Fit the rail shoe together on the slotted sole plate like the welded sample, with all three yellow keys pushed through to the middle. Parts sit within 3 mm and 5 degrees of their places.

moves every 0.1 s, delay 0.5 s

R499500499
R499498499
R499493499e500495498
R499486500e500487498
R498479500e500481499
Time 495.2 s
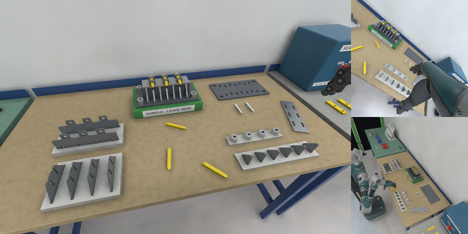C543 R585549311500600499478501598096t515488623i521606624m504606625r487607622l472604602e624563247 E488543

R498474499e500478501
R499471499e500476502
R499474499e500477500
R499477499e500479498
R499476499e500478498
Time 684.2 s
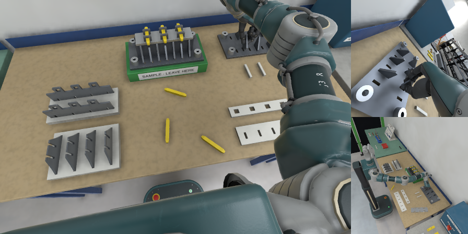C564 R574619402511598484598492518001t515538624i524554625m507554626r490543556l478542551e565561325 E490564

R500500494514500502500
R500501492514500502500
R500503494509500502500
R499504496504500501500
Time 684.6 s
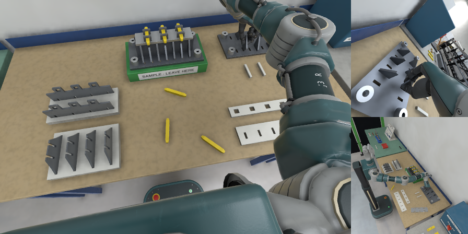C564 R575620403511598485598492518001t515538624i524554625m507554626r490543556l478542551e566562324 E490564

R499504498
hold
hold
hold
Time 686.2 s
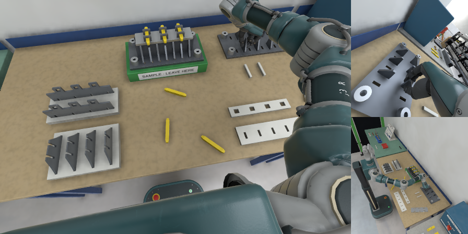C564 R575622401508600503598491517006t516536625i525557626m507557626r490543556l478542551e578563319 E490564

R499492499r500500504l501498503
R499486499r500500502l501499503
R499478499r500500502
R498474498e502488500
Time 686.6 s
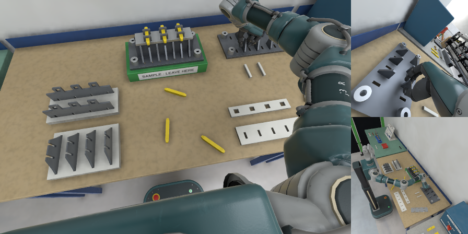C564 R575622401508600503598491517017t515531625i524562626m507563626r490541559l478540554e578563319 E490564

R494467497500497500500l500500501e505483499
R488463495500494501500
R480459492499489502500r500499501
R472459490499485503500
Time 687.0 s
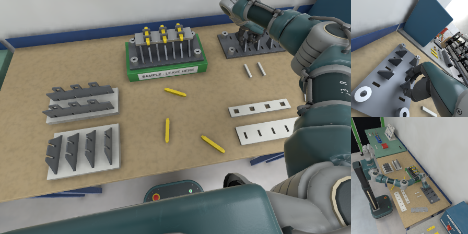C564 R575619401508600503598491517017t515531625i524562626m507562626r490541564l479538558e579561319 E490564

R468461489499482503500
R467464488498482502500
R467466488498482502500e503485498
R469469489498483502500e502484498
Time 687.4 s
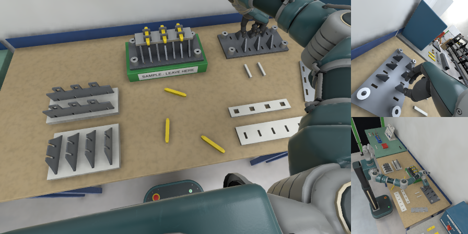C564 R573608400508600504598492520017t515531625i524562626m507562626r490541565l478539559e581556318 E490564

R474475490498486502500
R479483491498489502500
R484492494499492502500
R490499496500494501500
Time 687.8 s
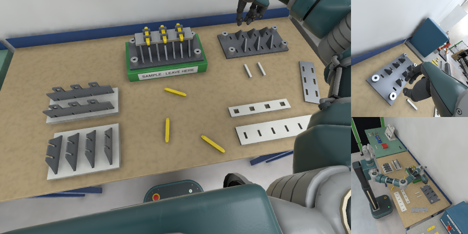C564 R559591396503600503589496545017t515531625i524562626m507562626r490540566l478539559e586548316 E490564

R495502497
hold
hold
R499499499
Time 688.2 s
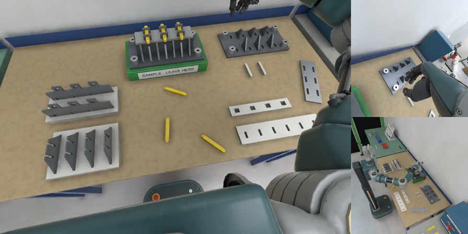C564 R550581392500600500579499561017t515531625i524562626m507562626r490540566l478539559e586544316 E490564

hold
hold
R499498499
hold
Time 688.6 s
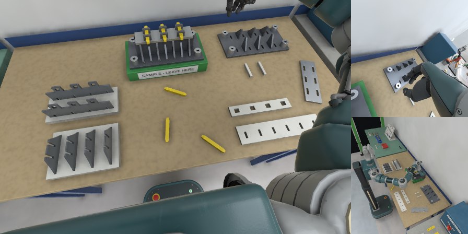C564 R548582391500600500577500564017t515531625i524562626m507562626r490540566l478539559e586544315 E490564

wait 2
B500500501
B499497505
B497492514
B494486525
B492480535
B491475543
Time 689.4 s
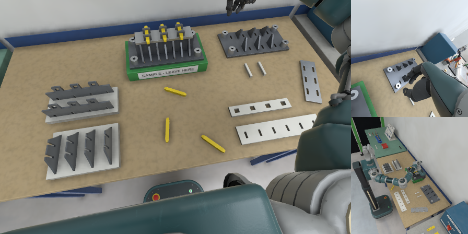C564 R548581392500600500577500564017t515531625i524562626m507562626r490540566l478539559e586544316 E490564

B490470552
B488466560
B487462568
B486459573
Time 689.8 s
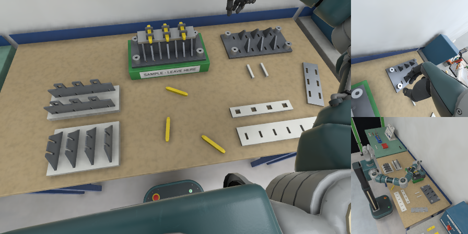C564 R548581391500600500577500564017t515531625i524562626m507562626r490540566l478539559e587544316 E490564

B486456578
B485453582
B484451586
B484450588
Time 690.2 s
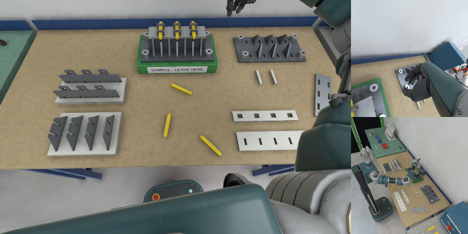C564 R548581392500600500577500564017t515531625i524562626m507562626r490540566l478539559e586544317 E490564

B484450588
B485451587
B485452585
B485454582
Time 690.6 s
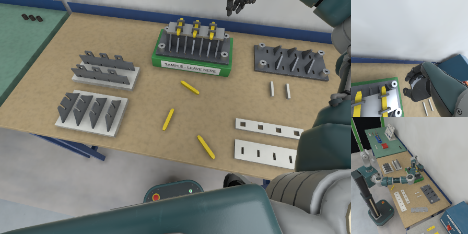C564 R548581392500600500577500564017t515531625i524562626m507562626r490540566l478539559e586544316 E490564

B485456578
B486459572
B487462566
B488467559
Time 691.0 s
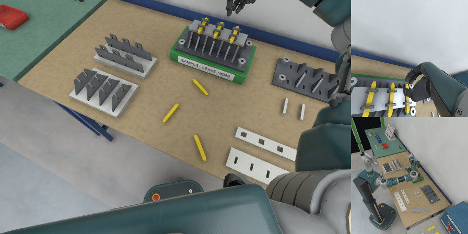C564 R548581392500600500577500564017t515531625i524562626m507562626r490540566l478539559e585544318 E490564

B490472551
B492477542
B493481533
B495487524
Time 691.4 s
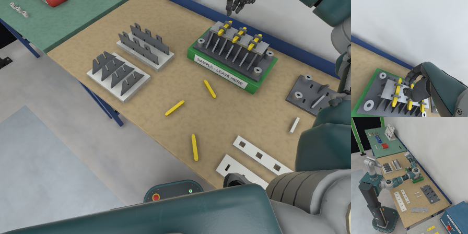C564 R548581392500600500577500564017t515531625i524562626m507562626r490540566l478539559e586544317 E490564

B497493513
hold
hold
hold
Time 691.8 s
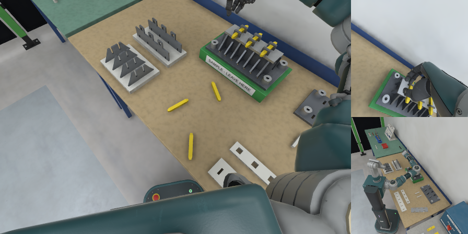C564 R548581392500600500577500564017t515531625i524562626m507562626r490540566l478539559e586544316 E490564

hold
E499500
E483495
E456486
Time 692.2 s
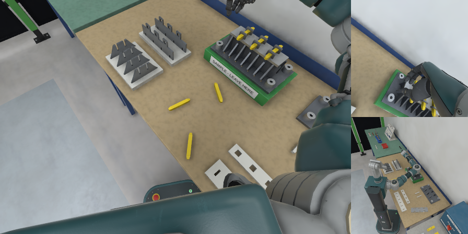C564 R548581392500600500577500564017t515531625i524562626m507562626r490540566l478539559e586544316 E490564

E426476
E409471
E414473
E441481
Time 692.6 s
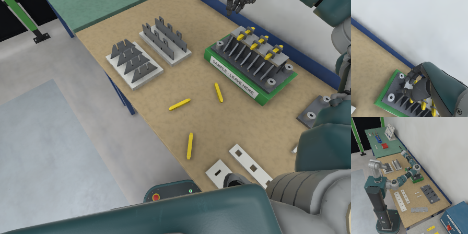C564 R547581392500600500577500564017t515531625i524562626m507562626r490540566l478539559e586544316 E490564

hold
hold
hold
hold
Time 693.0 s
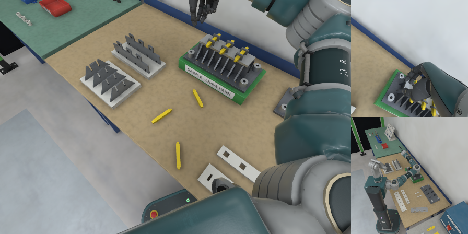C559 R503583397500600500556500583017t515531625i524562626m507562626r490540566l478539559e561545335 E474559

hold
hold
R498494496500499500500
R495490494500497500500
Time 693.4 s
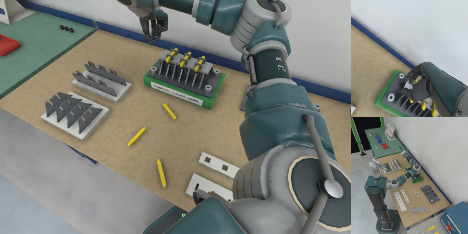C556 R478584395500600500543500590017t515531625i524562626m507562626r490540566l478539559e545546342 E465556

R490491488501493500500
R485497483501489500500
R480504478501485500500
R476508475501483500500
R474510473501481500500
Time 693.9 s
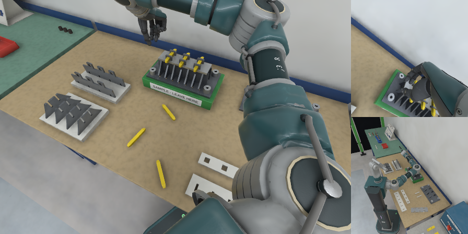C556 R477582394500600500541500591017t515531625i524562626m507562626r490540566l478539559e544546342 E465556

R474510472501481500500i500501500e500502500
R474512471501480500500
R474511471501480500500
R473511471501481500500
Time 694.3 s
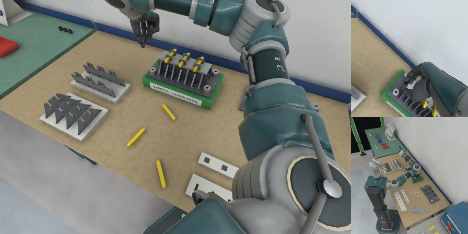C556 R469583386500600502523498597017t515531625i524562626m507562626r490540566l478539559e544547342 E465556

R474511471501481501500m500501500
R474512471501480501500
R474511472501480501500
R474512472501481501500e491505501
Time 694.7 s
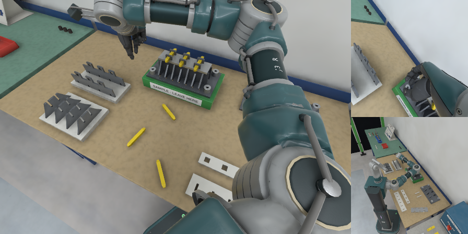C556 R459587375500600503496497600017t515531625i524563626m507562626r490540566l478539559e543548342 E465556

R474511472501481501500t500499500e491504501
R474512471501481501500e490504501
R474512471501480501500
R474511472501480501500
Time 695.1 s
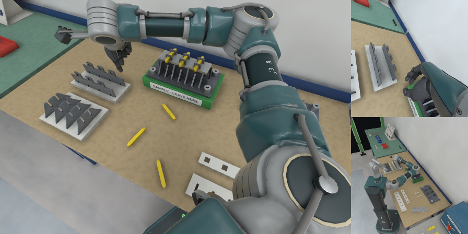C556 R448592364499600504469496595018t515531625i524563626m507563626r490540566l478539559e540551343 E465556

R474511472501481501500i500501500
R474511471501481501500
R474512471501481501500
R475511473501481502500
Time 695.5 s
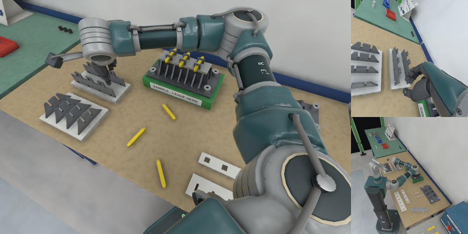C556 R438597353497600505444494583019t515530625i524563626m507563626r490540566l478539559e536552343 E465556

R476511474501482502500m500501500e486505499
R479511477500484501500
R482511481500487501500
R488513486500491501500
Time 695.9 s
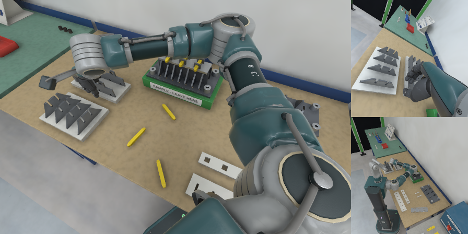C556 R428602342495600505424493565019t515530625i524564626m507563626r490540566l478539559e530556343 E465556

R493512491500495501500
hold
R499502498500499500500
hold
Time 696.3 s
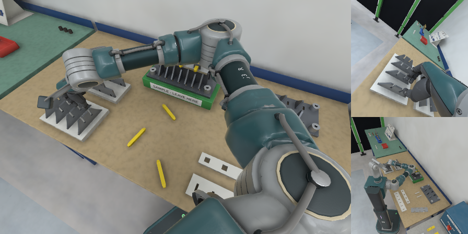C556 R419607333493600504411492546019t515530625i524564626m507564626r490540566l478539559e525558343 E465556

hold
hold
R503502500501501500500
R507507502501502500500t500501500i500499500m500499500
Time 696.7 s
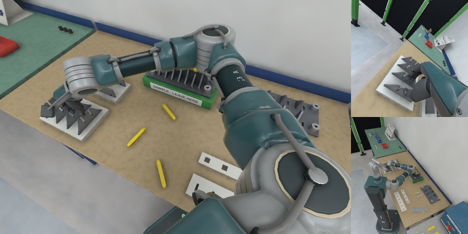C556 R417611331492600503409491541019t515530625i524564626m507564626r490540566l478539559e523560342 E465556

R507515503500502500500
R505520502i500498500m500498500
R502520500500501500500
R501515499
R500508498
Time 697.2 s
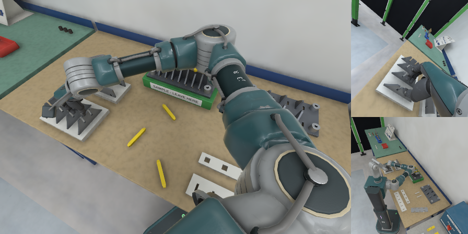C556 R418612332492600504410491542019t515530625i524564626m507564626r490540566l478539559e524561342 E465556

hold
hold
Rt499504500i500496500m500496500
Rt499506500i500494500m500494500
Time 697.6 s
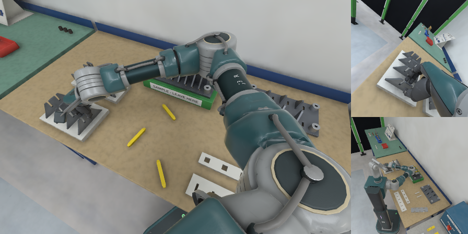C556 R420619333492600504410491544017t516531625i524562626m507562626r490540566l478539559e526565342 E465556

Rt500506500i500494500m500493500
Rt500506499i500494499m500493499
Rt500506499i500494499m500493499
Rt500504498i499498499m500497498
Rt501511496i498496498m499495497r500501498l501501499
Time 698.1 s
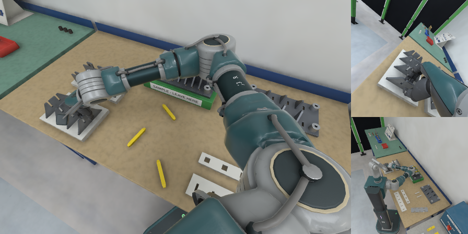C556 R420620333492600504410491544013t515532625i524560626m507560626r490540566l478539559e526566342 E465556

Rt502519493i498494497m499493495r500500497l501501497
Rt502520493i498492497m499491496r500500497
Rr500500497l501500497
Rt502518493m499491495r500500497
